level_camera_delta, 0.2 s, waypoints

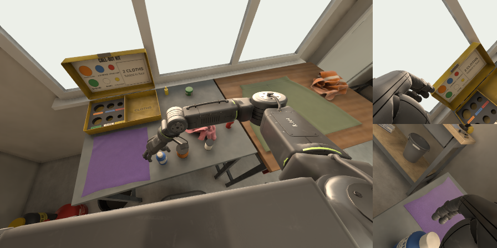R -114 508 183, 0 100 0, -90 0 -44, 73, tips 13 -4 105, 20 79 105, 5 83 105, -8 33 56, -18 33 50. L -407 29 265, 0 100 0, 15 0 -99, 81, tips 13 10 103, 18 -89 104, 3 -90 105, -11 -90 102, -24 -88 86. Base. Head -9 56. Camera 594, 0 83 55, 100 0 0

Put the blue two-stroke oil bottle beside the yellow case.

R501524500500500500491t500505500i500495500m500495500r500500501l500500500 L500500500500500500500
